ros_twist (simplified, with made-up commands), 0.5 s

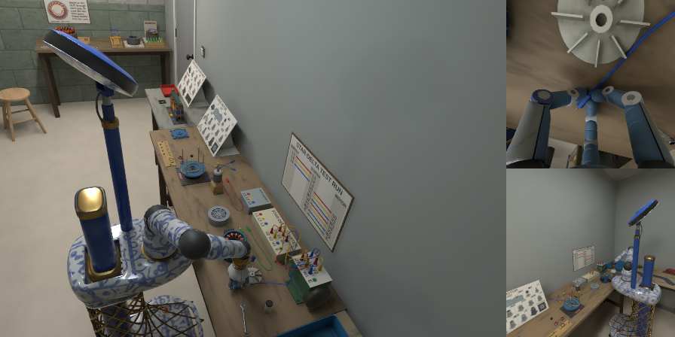R 347 -191 9, 0 1 -100, -9 -100 -1, 8, tips 0 -15 141, 8 6 140, -8 6 140. Base. Camera -60 -966 1302, 38 71 -59, 92 -39 11

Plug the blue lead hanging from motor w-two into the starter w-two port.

twist: {linear: {x: 0.001, y: 0.007, z: 0.000}, angular: {x: 0.00, y: 0.00, z: 0.00}}
gripper: {position: 0.004}
thumb: {thumb_x: 0.000, thumb_y: 0.019, thumb_z: -0.011}
index: {index_x: -0.019, index_y: -0.009, index_z: -0.013}
middle: {middle_x: 0.019, middle_y: -0.009, middle_z: -0.012}
cmd_vel: {linear: {x: 0.000, y: 0.000}, angular: {z: 0.000}}
